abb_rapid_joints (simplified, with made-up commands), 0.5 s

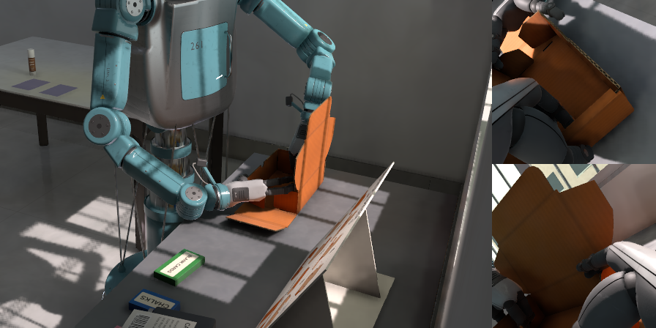R joints 13 24 -22 68 135 -53 -41, 439 -114 63, -11 98 -14, 97 13 18, 96, tips 16 -20 119, 21 112 122, 4 114 121. L joints 57 25 -78 89 62 -64 -18, 427 62 27, -6 27 -96, -20 94 28, 5, tips 16 -33 124, 17 -58 122, 7 -48 66. Torso joints 341. Base. Camera 1202 -1304 763, -52 74 -42, 80 59 5
T_ROB_R: MoveAbsJ [12.6,24.0,-22.2,67.9,134.7,-53.3,-41.5], v10, fine, tool0;
T_ROB_R: g_MoveTo 96.0;
T_ROB_R: Set_thumb [16.3,-20.1,119.0];
T_ROB_R: Set_index [21.0,112.1,121.5];
T_ROB_R: Set_middle [4.2,113.7,121.5];
T_ROB_L: MoveAbsJ [57.4,25.0,-78.2,89.1,62.0,-64.1,-17.7], v10, fine, tool0;
T_ROB_L: g_MoveTo 5.0;
T_ROB_L: Set_thumb [15.9,-32.8,123.6];
T_ROB_L: Set_index [16.5,-58.1,122.1];
T_ROB_L: Set_middle [6.6,-47.6,66.1];
Set_torso [341.5];
Set_base [0.0,0.0,0.0];

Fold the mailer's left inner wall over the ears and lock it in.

T_ROB_R: MoveAbsJ [12.8,24.0,-22.6,67.5,134.6,-53.2,-40.6], v10, fine, tool0;
T_ROB_R: Set_thumb [15.4,-19.2,119.1];
T_ROB_R: Set_index [21.7,115.5,118.7];
T_ROB_R: Set_middle [1.1,112.0,121.5];
T_ROB_L: MoveAbsJ [50.6,35.1,-71.5,95.3,71.4,-49.4,-29.6], v100, fine, tool0;
T_ROB_L: g_MoveTo 26.4;
T_ROB_L: Set_thumb [15.1,-20.0,123.6];
T_ROB_L: Set_index [14.6,-79.8,126.1];
T_ROB_L: Set_middle [6.7,-43.9,72.8];
Set_base [-0.1,0.0,0.0];
